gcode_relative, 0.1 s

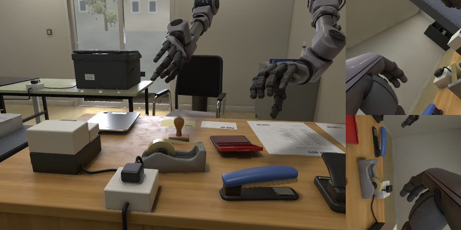R 398 -174 194, 63 -36 -69, 60 79 14, 69, tips 15 5 124, 24 88 125, 5 88 125, -15 89 122, -37 89 109. L 434 120 156, 67 -16 -72, -60 45 -66, 63, tips 15 -8 124, 24 -86 126, 5 -86 125, -14 -86 122, -36 -86 109. Camera 1015 158 283, -87 -41 -28, -43 90 0

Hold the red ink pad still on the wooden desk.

T1 G91 G1 X-7.3 Y13.7 Z-11.8 A-2.6 B0.5 C6.3 S68.6
T2 G91 G1 X-6.0 Y-0.9 Z-4.0 A0.6 B0.1 C-2.1 S63.6
